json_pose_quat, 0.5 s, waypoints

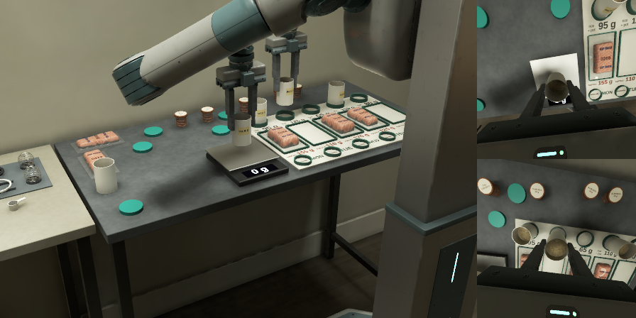R 601 -41 125, 0 0 -100, 0 -100 0, 54. L 411 227 124, 0 0 -100, 0 -100 0, 54. Base. Camera -828 911 761, 78 -42 -47, -48 -88 -1
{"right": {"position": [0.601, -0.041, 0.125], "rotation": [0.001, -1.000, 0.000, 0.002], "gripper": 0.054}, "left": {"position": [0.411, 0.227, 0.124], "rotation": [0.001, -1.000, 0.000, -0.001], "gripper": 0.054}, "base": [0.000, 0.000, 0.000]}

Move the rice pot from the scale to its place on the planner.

{"right": {"position": [0.603, -0.045, 0.103], "rotation": [0.000, -1.000, 0.001, -0.001], "gripper": 0.046}, "left": {"rotation": [0.000, -1.000, 0.000, 0.000], "gripper": 0.047}}
